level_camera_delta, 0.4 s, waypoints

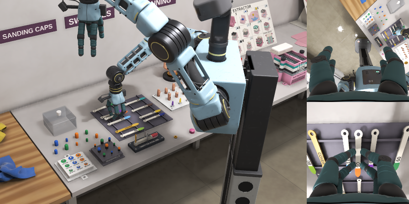R -147 1140 1623, 0 100 0, -58 0 81, 7, tips 19 -11 130, 19 12 131, -19 11 131, -19 -11 130. L -175 545 1158, 0 100 0, 8 0 100, 112, tips 19 66 131, 19 -66 131, -19 -66 131, -19 66 131. Base. Camera 1168, 2 55 84, 100 -3 0

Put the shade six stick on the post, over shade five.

R552461438500499498493t500509496i500484492m500485493r500515494 L500500500500500500500 B500500500
